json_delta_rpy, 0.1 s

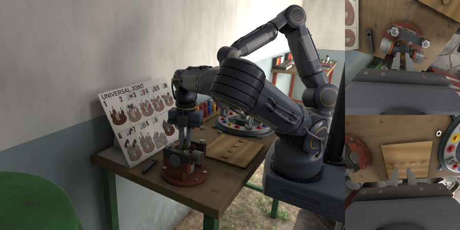R 371 43 1027, 0 0 -100, 1 -100 0, 22. L 400 291 974, -1 0 -100, -96 -27 1, 12. Base. Camera -43 1003 1375, 54 -77 -34, -82 -58 1

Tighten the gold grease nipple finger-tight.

{"left": {"rotation": {"roll": 0.0, "pitch": 0.0, "yaw": -12.5}, "grip": 0.06}}
